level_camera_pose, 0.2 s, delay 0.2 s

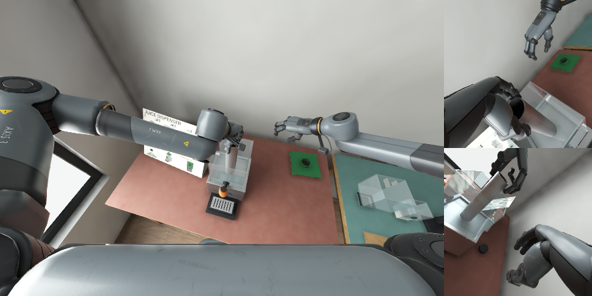R 273 522 434, -6 95 31, -86 -21 47, 44, tips 16 16 124, 26 77 125, 6 77 125, -13 40 66. L 41 483 357, 0 100 -1, -50 -1 -86, 54, tips 17 -12 124, 27 -82 125, 6 -82 125, -13 -41 66. Base. Head 0 55. Camera 842, 0 82 57, 100 0 0
R568631358494595531414479547044t500500500i500500500m500500500r500500500 L510621339500600499450499414054t500500500i500500500m500500500r500500500 B500500500 E500500

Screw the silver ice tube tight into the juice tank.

R568631358493595531414479547044 L510621339500600499448500414044t500495500i500505500m500506500
